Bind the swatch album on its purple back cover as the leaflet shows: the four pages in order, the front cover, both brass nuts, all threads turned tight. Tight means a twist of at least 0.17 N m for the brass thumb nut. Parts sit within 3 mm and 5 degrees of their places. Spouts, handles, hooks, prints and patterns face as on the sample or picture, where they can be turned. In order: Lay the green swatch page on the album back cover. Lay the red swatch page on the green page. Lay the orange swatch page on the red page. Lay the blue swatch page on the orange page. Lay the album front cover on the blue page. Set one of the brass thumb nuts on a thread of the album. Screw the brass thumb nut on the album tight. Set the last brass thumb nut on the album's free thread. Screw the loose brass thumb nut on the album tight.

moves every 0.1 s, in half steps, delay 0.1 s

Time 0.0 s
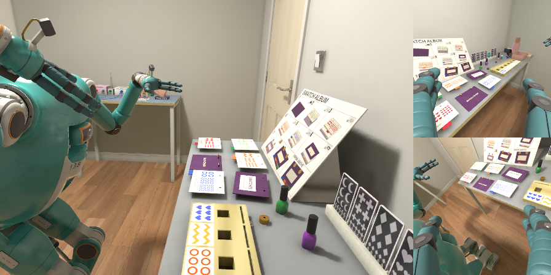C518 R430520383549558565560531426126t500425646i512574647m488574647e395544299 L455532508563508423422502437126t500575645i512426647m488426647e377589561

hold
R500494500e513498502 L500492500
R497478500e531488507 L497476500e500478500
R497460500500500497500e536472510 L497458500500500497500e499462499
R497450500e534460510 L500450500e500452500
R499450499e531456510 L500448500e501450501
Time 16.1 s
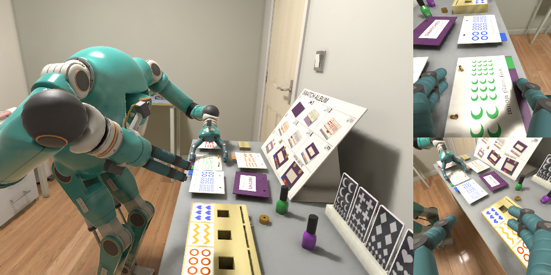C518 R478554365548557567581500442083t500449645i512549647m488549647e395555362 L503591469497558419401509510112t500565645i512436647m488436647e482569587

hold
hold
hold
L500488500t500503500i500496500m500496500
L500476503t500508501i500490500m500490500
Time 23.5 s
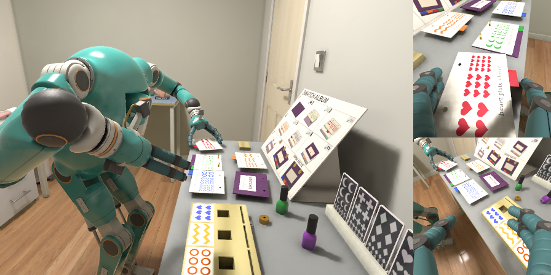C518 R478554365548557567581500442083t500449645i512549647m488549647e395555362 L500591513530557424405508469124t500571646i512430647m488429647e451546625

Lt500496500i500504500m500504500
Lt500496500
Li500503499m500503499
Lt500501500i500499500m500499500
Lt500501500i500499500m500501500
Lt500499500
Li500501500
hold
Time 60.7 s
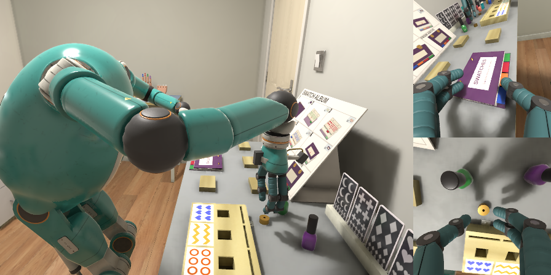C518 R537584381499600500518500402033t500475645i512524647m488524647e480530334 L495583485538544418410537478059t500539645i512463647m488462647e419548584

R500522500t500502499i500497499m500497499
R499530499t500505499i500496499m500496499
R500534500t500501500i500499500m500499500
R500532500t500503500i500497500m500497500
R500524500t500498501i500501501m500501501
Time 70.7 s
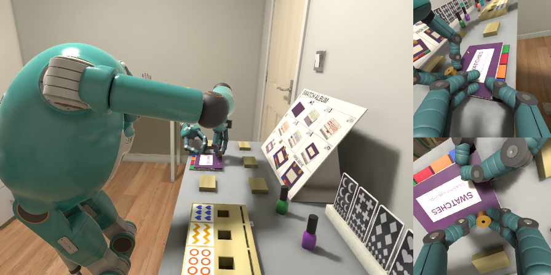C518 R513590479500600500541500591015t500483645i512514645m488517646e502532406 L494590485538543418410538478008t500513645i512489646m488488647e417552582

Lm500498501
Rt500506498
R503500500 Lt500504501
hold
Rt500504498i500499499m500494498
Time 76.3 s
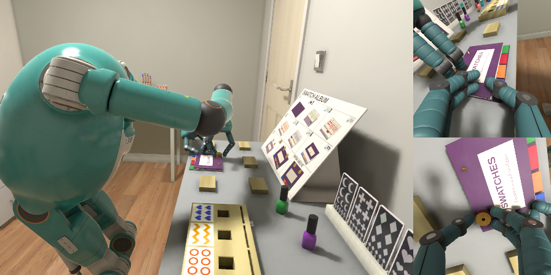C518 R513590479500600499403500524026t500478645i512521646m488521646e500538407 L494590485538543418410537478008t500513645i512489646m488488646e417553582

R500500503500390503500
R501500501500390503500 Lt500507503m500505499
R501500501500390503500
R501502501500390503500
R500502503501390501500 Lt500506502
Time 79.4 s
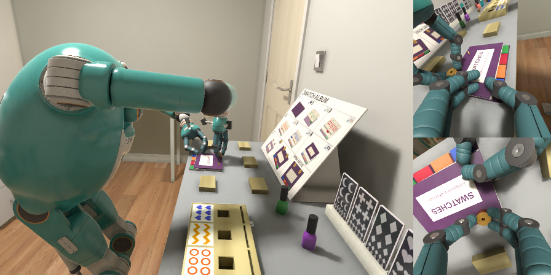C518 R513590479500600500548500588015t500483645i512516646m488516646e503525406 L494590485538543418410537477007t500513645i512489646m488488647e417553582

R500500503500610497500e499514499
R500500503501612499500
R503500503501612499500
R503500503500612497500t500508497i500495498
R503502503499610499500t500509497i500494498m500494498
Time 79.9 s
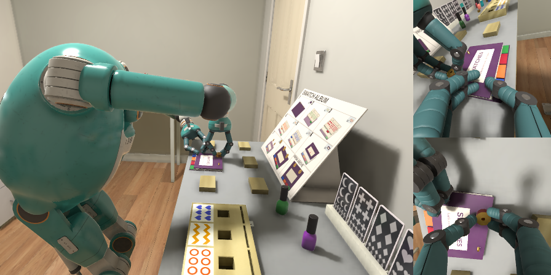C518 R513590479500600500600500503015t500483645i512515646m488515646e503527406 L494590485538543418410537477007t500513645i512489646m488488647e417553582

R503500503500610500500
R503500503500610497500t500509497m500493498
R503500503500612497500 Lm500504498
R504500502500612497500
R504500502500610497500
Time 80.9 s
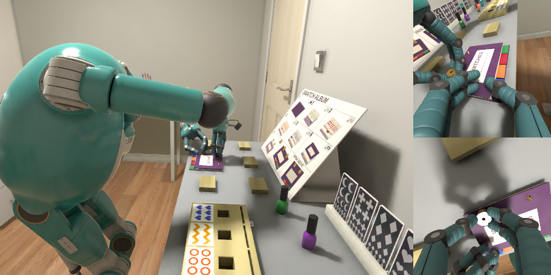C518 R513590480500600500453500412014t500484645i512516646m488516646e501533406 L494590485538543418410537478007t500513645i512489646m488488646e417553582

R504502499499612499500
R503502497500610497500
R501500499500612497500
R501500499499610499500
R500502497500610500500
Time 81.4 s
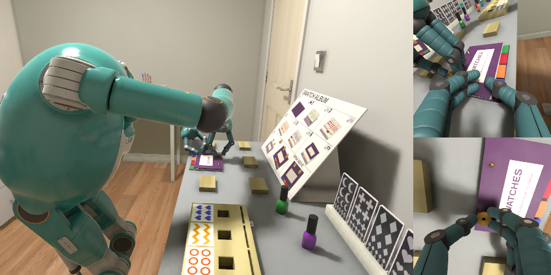C518 R514590479501600500400501496014t500484645i512516646m488516646e501536406 L494590485538543418410537478007t500513645i512489646m488488646e417553582

R500502497501612499500t500507498e494524500
R499500499499610499500t500506498i500495498m500494498
R499502499499610499500t500503499i500497499m500497499
R499502499499612499500t500501500i500500501m500499500
R499500499500586500500t500499500i500502500m500502500
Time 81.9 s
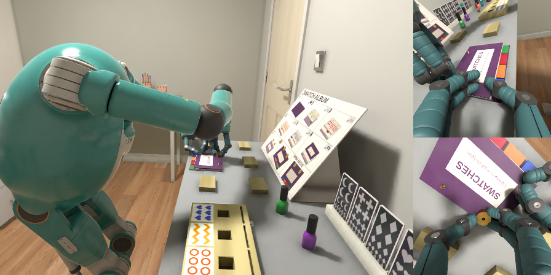C518 R513590479500600500446500584015t500484645i512516646m488516646e499541407 L494590485538543418410537478007t500513645i512489646m488488646e417553582

R500502500500542500500t500498500i500503500m500503500
R501502501500486500500t500496500i500504500m500504500
R504502502501432501500i500504500
R504500502500400503500i500502500 Lm500505499
R504500502500392503500t500498500i500501500
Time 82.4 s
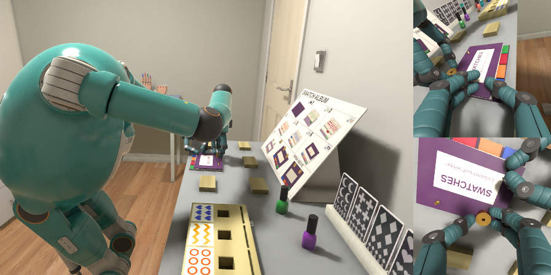C518 R513590479500600500460500592023t500480645i512520647m488520647e499542407 L494590485538543418410537478007t500513645i512489646m488488646e417553582

R504500502501390501500t500498500i500501500m500501500
R503502503501390501500 Lm500504499
R501502501500388503500i500501500
R503500503501388501500t500499500
R503500503501390501500
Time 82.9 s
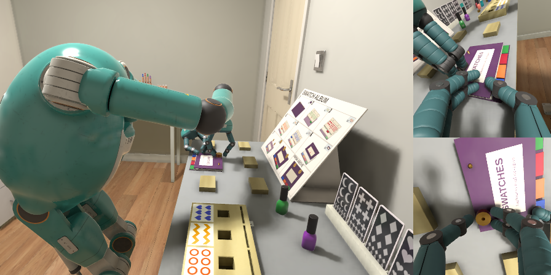C518 R514590479500600500401500512027t500478645i512521647m488522647e500537407 L494590485538543418410537478007t500513645i512489646m488488647e417553582

R501500504501390501500
R500500503500388503500
R500502500500388503500 Lt500506503
R500502500501390501500
R499500501501388501500
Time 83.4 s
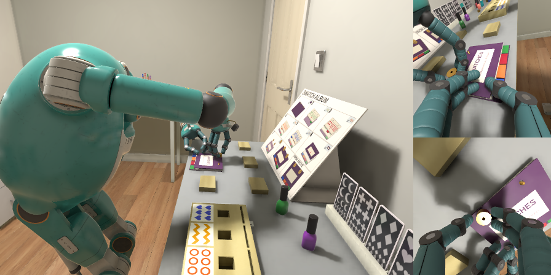C518 R513590480500600500440500420028t500477646i512522647m488522647e501532407 L494590485538543418410537478007t500513645i512489646m488488647e417553582

R499500501500390503500
R500500500500390503500 Lt500506502
R500502500501390501500
R500502500501390501500
R500500500501390501500
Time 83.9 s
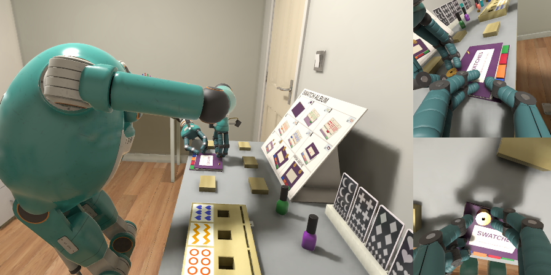C518 R513590480500600500539500408028t500477646i512522647m488522647e502529406 L494590485538543418410537478007t500512646i512489646m488488647e417553582

R501500499500388503500
R501500499500390503500
R501502499501388501500
R500502497501388501500
R500502497500390503500
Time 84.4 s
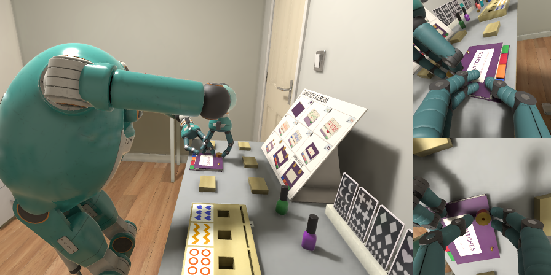C518 R513590479500600500599500488028t500477646i512522647m488522647e503527406 L494590485538543418410537478007t500513646i512489646m488488647e417553582

R501500499500390503500
R504500499501390501500 Lm500504498
R504500499501390501500t500505500i500495500m500495500
R504502499499390501500 Lt500507501
R503502500499414501500t500505500i500495500m500495500
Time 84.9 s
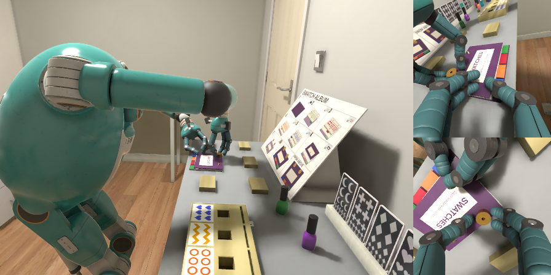C518 R513590479500600500560500580026t500478646i512521647m488521647e503525405 L494590485538543418410537478007t500512645i512489646m488488647e417553582

R503502500501458501500t500501500i500499500m500499500
Rt500504499i500497499m500497499 Lt500506502
Rt500508497i500494498m500494498 Lt500501501i500501500m500502500
Rt500511496i500492497m500492497 Lt500496499i500504499m500504499
R500500500t500505498i500496499m500496499 Lt500492497i500507497m500507497
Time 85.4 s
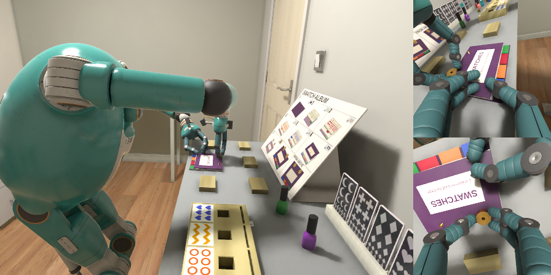C518 R513590479500600500525500597017t500483645i512517646m488517647e503524405 L495590485538543418410537478008t500513645i512489646m488488646e417553582

Rt500499500i500501500m500501500 Lt500492497
R499498501t500497500i500502500m500503500 Lt500503502i500496502m500500501
R496498501t500496500i500504500m500504500 Li500494502
R496498501t500495500i500504500m500504500
Rt500495500i500505500m500505500
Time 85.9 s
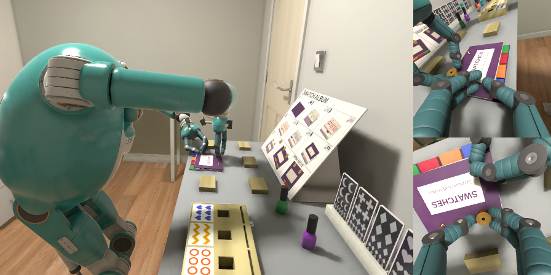C518 R512590479500600500525500597021t500480645i512519646m488519647e503524405 L494590485538543418410538478004t500510645i512490646m488487646e417553582

R501500499 Lt500503501
Rm500502500
Lt500504501m500501501
hold
Lt500504501
Rt500501500i500498500m500498500 Lt500504501m500501501
R500504500t500504500i500495500m500495500
Rm500495500 Lt500505502
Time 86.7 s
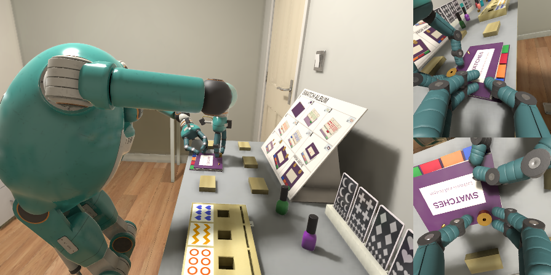C518 R512590478500600500525500597030t500476645i512523647m488523647e503524405 L494590485538543418410538478007t500512645i512488646m488488647e417553582

Rt500504500i500495500m500495500
Rt500504500i500495500m500500499
Rt500504500i500495500m500500499
Rt500504500 Lt500505502
Rt500501499i500499499m500496499
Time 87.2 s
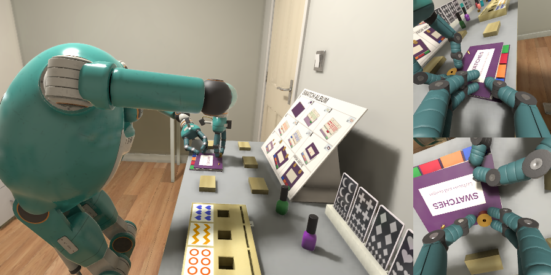C518 R512590479500600500525500597020t500482645i512516647m488521646e503524405 L494590485538543418410538478007t500512645i512488646m488488647e417553582

Rt500504498i500496498m500493499
Rt500505497i500495497m500492498 Lt500506502
Rt500503499i500497499m500494499
Rt500503499i500497499
Rt500504499i500497499m500493498
Rt500505498i500495498m500492497
Rt500506498m500491497
R503500500499502499500 Lt500507502
R503500500499534499500t500507498i500494499m500490498
R501500499500578500500m500490497
R501500499501602499500 Lm500499500
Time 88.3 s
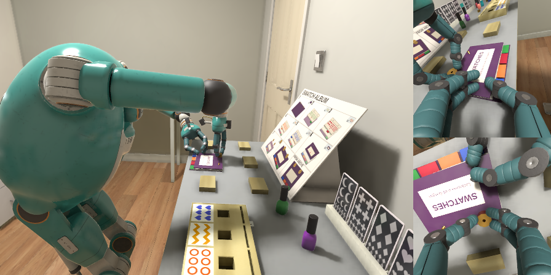C518 R512590479500600500535500594014t500485644i512514645m488519646e503524405 L495590485538543418410538478007t500513645i512488646m488488647e417553582

R503500500500610497500t500507497i500494498m500489496
R503502500499612499500m500488496 Lt500507503
R503502497500614500500
R503500497500612500500
R503500497499612499500 Lt500508503
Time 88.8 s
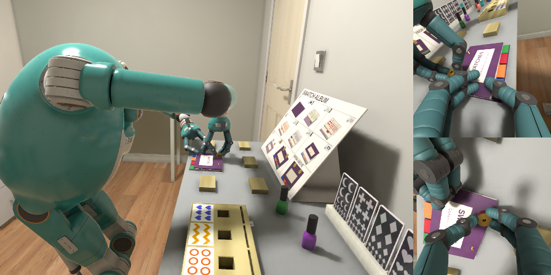C518 R512590480500600500598500521013t500486644i512514646m488519647e503526406 L494590485538543418410538478007t500512645i512488646m488488647e417553582

R501502499499612499500
R500502497499612499500
R500502497499612499500 Lt500509503
R499502499500610500500 Lm500501500
R499502499500610500500e499516499
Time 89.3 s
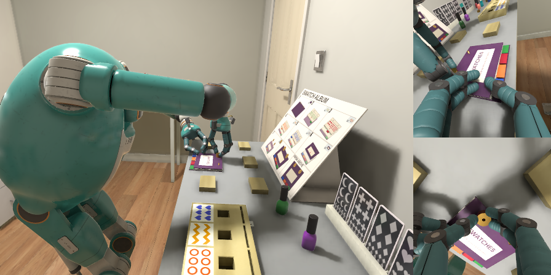C518 R513590480501600500574500433013t500485644i512513646m488518647e502527406 L494590485538543418410537478007t500512645i512488646m488488647e417553582

R497500497500612500500
R496500498500612500500 Lt500509503
R497502500500610500500
R496502501500612500500 L499516501t500510503
R496500501500612500500
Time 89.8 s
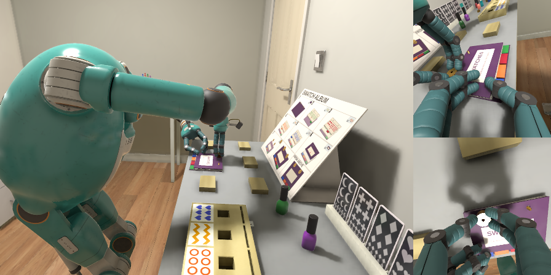C518 R514590479501600500480500402013t500484644i512513646m488517647e502530406 L494590485538543418410537478007t500512645i512488646m488488646e417553582

R497500503500612500500
R497502503500610500500
R497500503500612500500
R497500503501610499500e494520503
R498502504501610499500 Lt500510503
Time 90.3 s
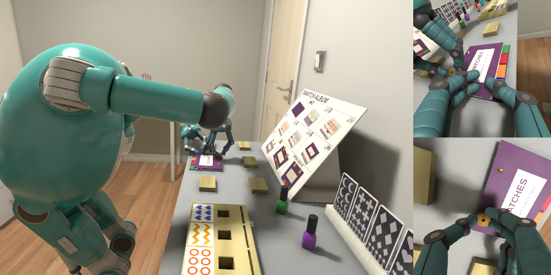C518 R514590478500600500402500478013t500485644i512512646m488517647e502533406 L494590485538543418410537478007t500513645i512488646m488488646e417553582

R500502503501612499500 L499518501
R500500503500612500500
R500500503500614500500i500496499m500491497
R501502501500612497500t500504499i500498500m500496499
R501500501500610497500t500499500i500501500m500501500
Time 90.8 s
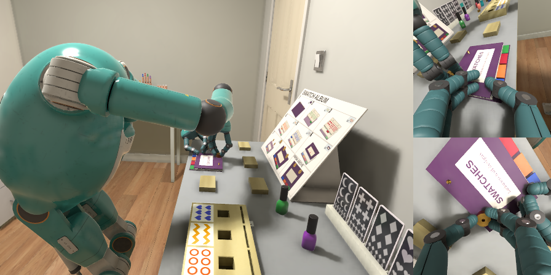C518 R513590478500600500432500573013t500485644i512512646m488517647e500538406 L495590485538543418410537478007t500513645i512488646m488488646e417553582

R501502501501580499500t500498500i500502500m500502500
R504502502500534500500t500497500i500503500m500502500
R504500502500476500500t500496500i500504500m500503500 Lm500500501
R506500503500424500500
R506500503500396500500t500499500i500503500
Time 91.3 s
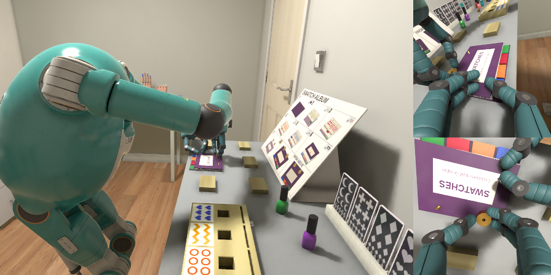C518 R513590478500600500472500596020t500481644i512516646m488521647e500540406 L495590485538543418410537478007t500513645i512488646m488488646e417553582

R504502502500390503500 Lt500509503
R503502503500390503500t500499500i500503500
R503500503500390503500t500498500i500503500
R501500501500390503500t500497501
R501500501500388500500 Lt500508503
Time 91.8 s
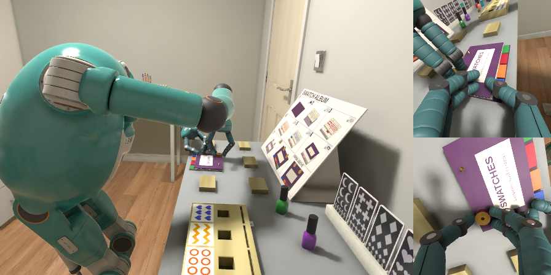C518 R513590479500600500404500528025t500479645i512520646m488522647e501535406 L495590485538543418410538477007t500513645i512488646m488489647e417553582

R500500503500388500500
R501500504500390503500i500501500 Lm500499501
R501502501500390503500 Lm500499500
R500502500500390503500
R499500501500388503500
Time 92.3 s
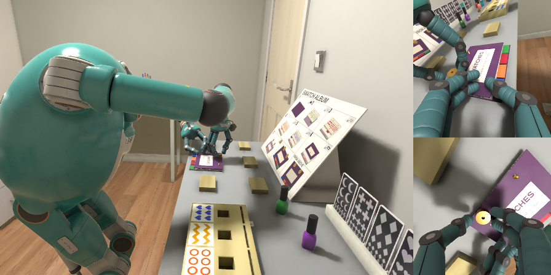C518 R513590479500600500428500431028t500477645i512522646m488522647e502531406 L495590485538543418410538477007t500513645i512488646m488488647e417553582

R500500503499390501500
R500502500500390500500
R499502501500390503500
R500500500500388503500
R500500500500388503500
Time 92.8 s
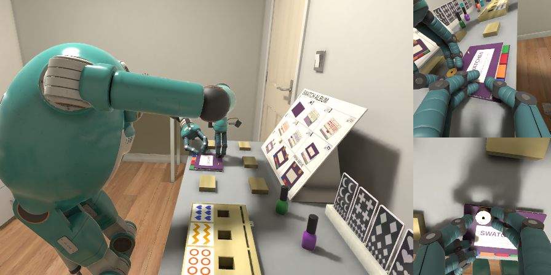C518 R513590480501600500524500403028t500477645i512522646m488522647e502528406 L494590485538543418410537478007t500512645i512488646m488488646e417553582

R500500497500388503500
R499502499500390503500
R500502500500390503500
R501500499499390501500
R503500497500388500500
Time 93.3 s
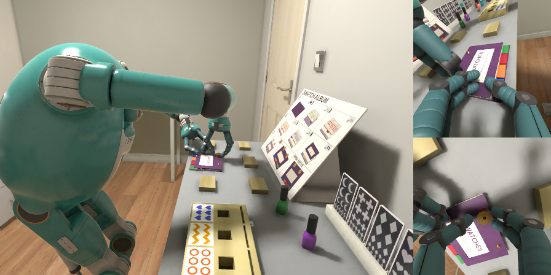C518 R512590479500600500596500472028t500477645i512522646m488522647e503526406 L494590485538543418410537478007t500512645i512488646m488488646e417553582

R503502497500390503500
R501502499500390503500 Lt500508502
R501500499500390503500t500502500i500499500m500497499
R503500497500388503500t500505500i500496500m500494499 Lm500500501
R504502499499390501500m500494500
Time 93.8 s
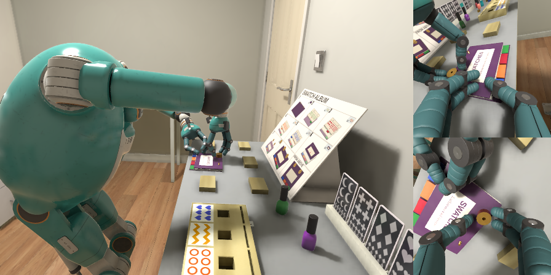C518 R512590479500600500572500569027t500477645i512522646m488522647e503524405 L495590485538543418410537478007t500513645i512488646m488488646e417553582

R503502500499422501500t500505500i500496500 Lt500508503
R501500501500466500500t500504500i500496500m500501500 L497518503
Rt500501500i500499500m500499500
Rt500503498i500498499m500496498
Rt500506497i500496498m500493498
